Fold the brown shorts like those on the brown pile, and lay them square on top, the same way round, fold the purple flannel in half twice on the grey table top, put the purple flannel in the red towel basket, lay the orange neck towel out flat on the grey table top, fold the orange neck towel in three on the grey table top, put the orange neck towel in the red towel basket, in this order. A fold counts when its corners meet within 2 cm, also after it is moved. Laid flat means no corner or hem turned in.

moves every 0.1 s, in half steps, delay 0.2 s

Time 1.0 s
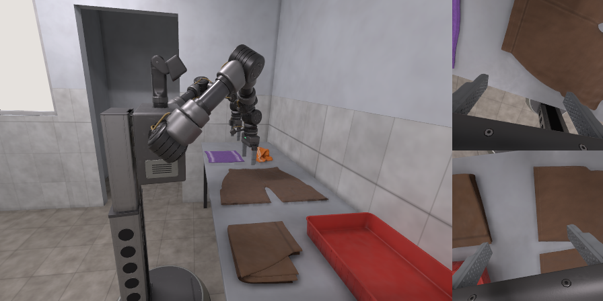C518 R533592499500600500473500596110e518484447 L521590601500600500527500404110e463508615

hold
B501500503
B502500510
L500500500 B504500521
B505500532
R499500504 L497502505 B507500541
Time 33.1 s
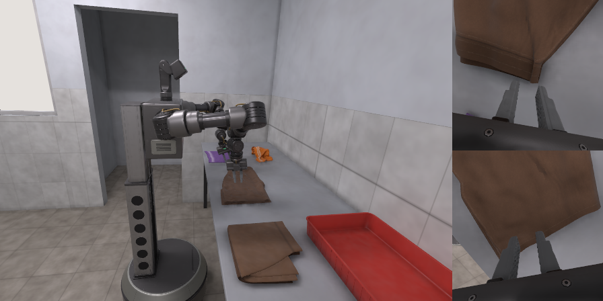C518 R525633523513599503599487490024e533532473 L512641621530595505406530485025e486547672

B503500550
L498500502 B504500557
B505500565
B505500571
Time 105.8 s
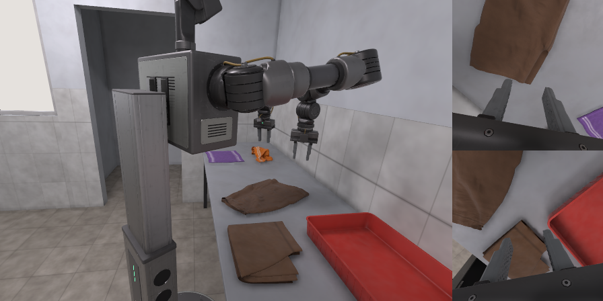C518 R589579475500600500594500467045e603487421 L560580546511599509423502564045e497489553

hold
L498500500
hold
hold
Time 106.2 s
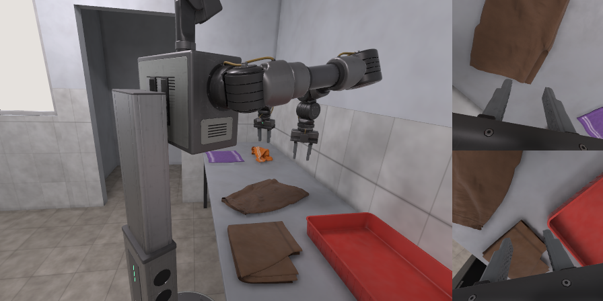C518 R589580475500600500594500467045e602487421 L560580545511599509423502564045e497489553

hold
B504500497
B514500490
B528499479
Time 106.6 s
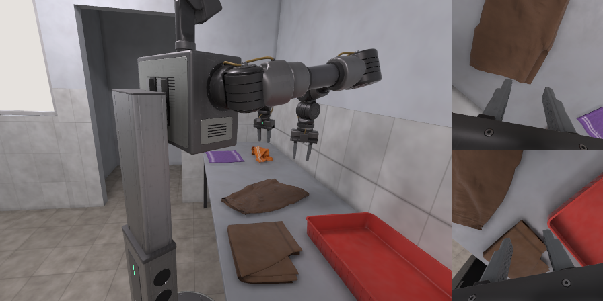C518 R589579475500600500594500467045e602487421 L560579545511599509423502564045e497489553

R509504502 L509504502 B541499470
B550498465
B552498463
B549499465
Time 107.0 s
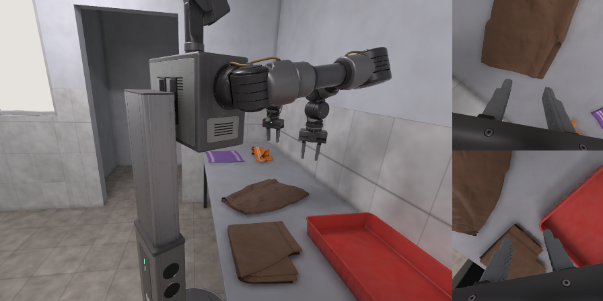C518 R601579474501600500592499461045e610487419 L577579546512599509427503569045e512489557

B539499473
R487494496500500500500 B526500480
B512500489
L485492497
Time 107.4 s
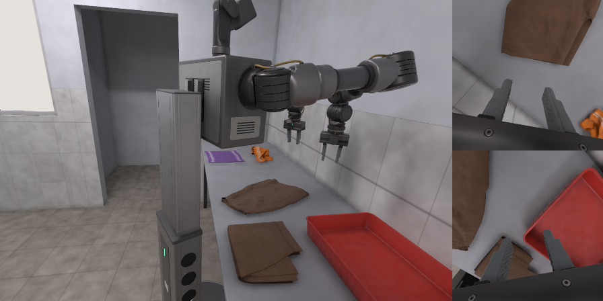C518 R623580473500600500588500452045e624487417 L605580547511599507434502575045e540489564

hold
hold
hold
hold
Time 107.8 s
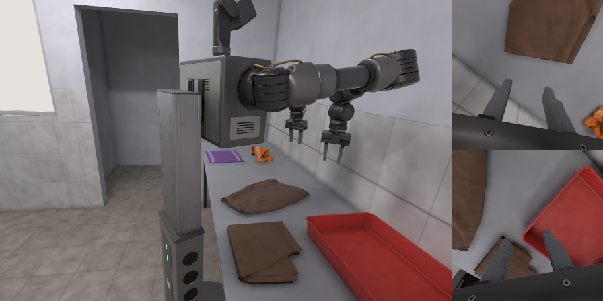C518 R622579471500600500588500452045e626487416 L605579546512599507435502576045e545489565

hold
hold
hold
L493496497
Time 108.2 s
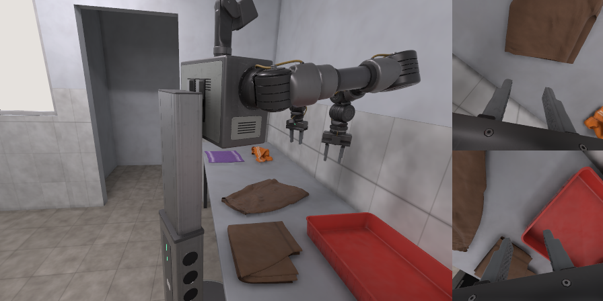C518 R623580472499600500587500452045e626488416 L606580546512599507435502576045e545489564

hold
hold
R504508501 L504508501
R502516500e500514500 L500514502e500514500
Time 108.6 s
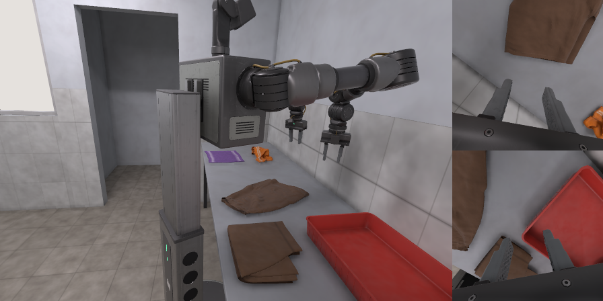C518 R622579471500600500587500452045e626487416 L605579546512599507435502576045e545489564

R498526498e500528500 L498524500e500526500
R496534499e500538500 L496534499e500538500
R498544500e500544500 L500546498e500544500
R500556500e500552502 L500558500e502554500
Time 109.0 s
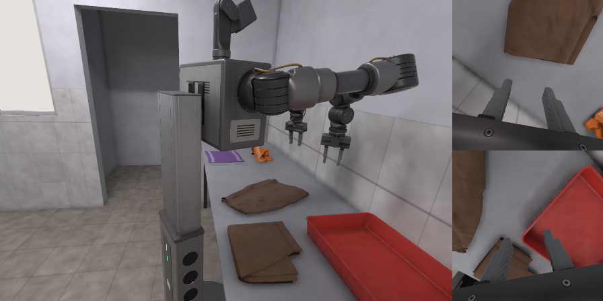C518 R622583472500600500587500452045e626490416 L605583546512599507435502576045e545492564

R502556502e500552502 L502556502e502552500
R502548502e500546500 L500546502e500546500
R500544500e500546500 L500544500e500546500
R498542498e500544500 L498542498e500544500
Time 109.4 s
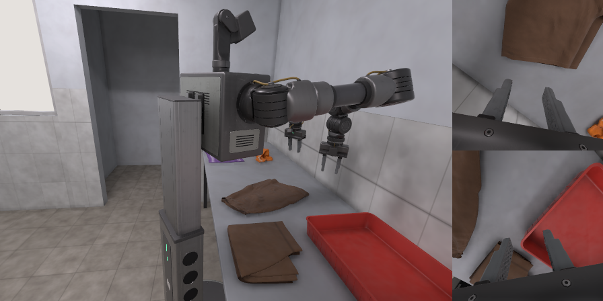C518 R622594472500600500587500452045e626500416 L606593546512599507435502576045e545501564

R498540498e500544500 L498542498e500544500
R500542500e500544500 L500542500e500544500
R500544500e500544500 L500544500e500544500
R500544500e500544500 L500544502e500542500
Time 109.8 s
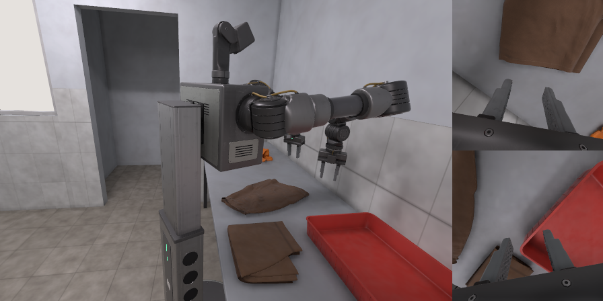C518 R622602472500600500587500452045e626508416 L605602546512599507435502576045e545510564

R500542500e500542500 L500542500e500542500
R500540500e500542500 L500540500e500542500
R500540500e500540500 L500540498e500542500
R500540500e500540500 L500540500e500540500
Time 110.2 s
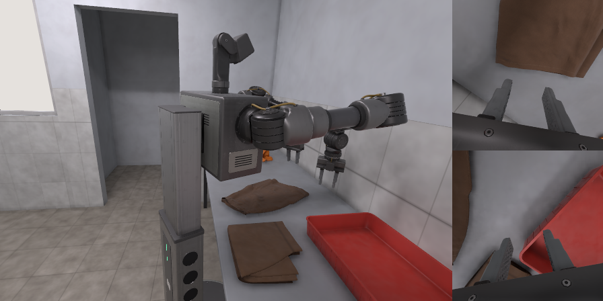C518 R622610472500600500587500452045e626517416 L606610546512599507435502576045e545518564

R500540500e500540500 L500540500e500540500
R498542500e500542500 L500542500e500540500
R498542500e500542500 L498542500e500542500
R498542500e500544500 L498542500e500544500
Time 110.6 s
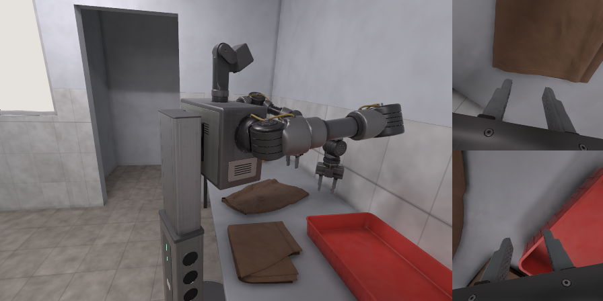C518 R622618472500600500587500452045e626525416 L606618546512599507435502576045e545526564

R500542500e500542500 L500542500e500544500
R500542500e500542500 L500542500e500544500
R500542500e500542500 L500542500e500542500
R500540500e500542500 L500542500e500542500
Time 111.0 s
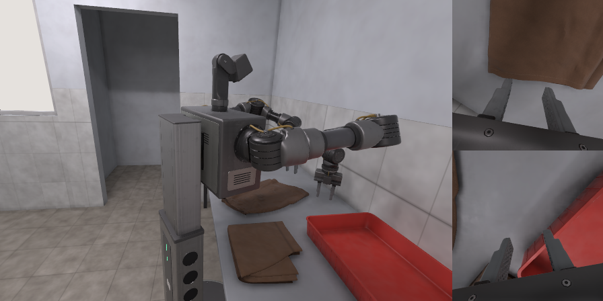C518 R622627472500600500587500452045e626533416 L606626546512599507435502576045e545535564

R500538500e500540500 L500538500e500538500
R500530500e500532498 L500530500e498532500
R500518500e498522498 L500516500e498520500
hold
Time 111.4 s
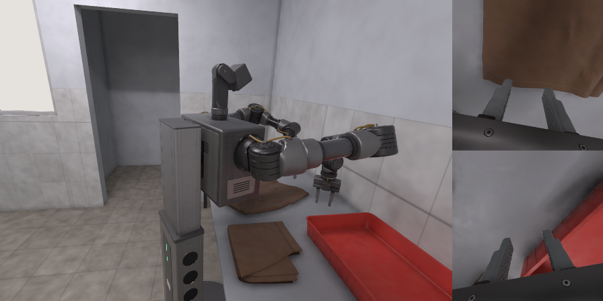C518 R622634472500600500587500452045e626541416 L606634546512599507435502576045e545543564

hold
L498500498
hold
hold
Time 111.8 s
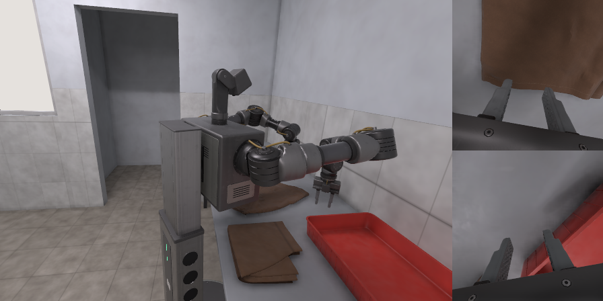C518 R622636472500600500587500452045e626544416 L606635546512599507435502576045e545545564

L508504500
L516508501502500498500
L533514500505500495500
L549520500507500494500
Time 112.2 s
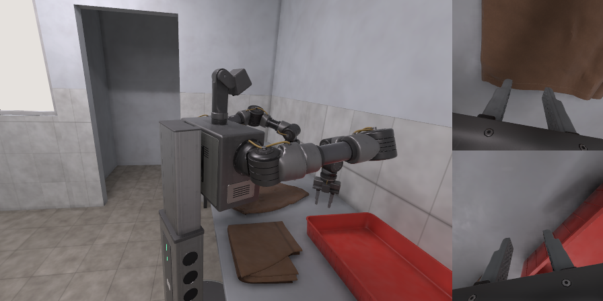C518 R622636472500600500587500452045e626544416 L606636546512599507435502576045e545546564

L563528499509500494500
L573532499509500492500
L577534499510500490500
L575532499510498490500
